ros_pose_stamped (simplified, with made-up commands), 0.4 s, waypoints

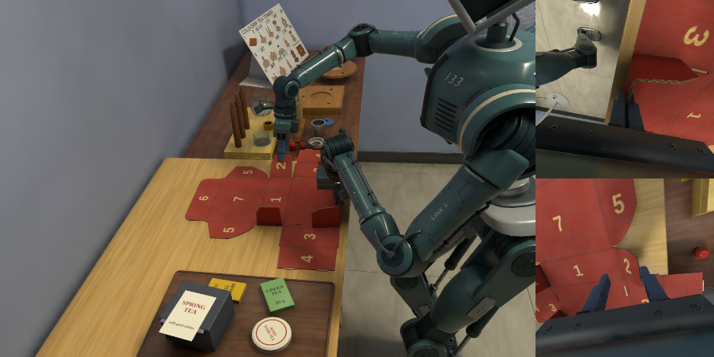R 518 -247 73, 13 18 -98, -9 -98 -19, 51. L 354 -29 54, -2 -27 -96, 99 -11 0, 3. Base. Camera 404 1023 878, 11 -81 -57, -99 -6 -10
right_pose: {position: {x: 0.5178, y: -0.2473, z: 0.0729}, orientation: {x: -0.993, y: 0.051, z: -0.060, w: 0.092}}
right_gripper: {position: 0.0507}
left_pose: {position: {x: 0.3543, y: -0.0293, z: 0.0544}, orientation: {x: 0.737, y: 0.661, z: -0.100, w: 0.093}}
left_gripper: {position: 0.0027}
base: {forward: 0.0000, left: 0.0000, turn_left: 0.000}

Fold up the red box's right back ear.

right_pose: {position: {x: 0.5161, y: -0.2614, z: 0.0810}, orientation: {x: -0.981, y: 0.051, z: -0.061, w: 0.175}}
right_gripper: {position: 0.0405}
left_pose: {position: {x: 0.3552, y: -0.0283, z: 0.0435}, orientation: {x: 0.741, y: 0.659, z: -0.098, w: 0.089}}
left_gripper: {position: 0.0033}
base: {forward: -0.0001, left: -0.0001, turn_left: 0.000}
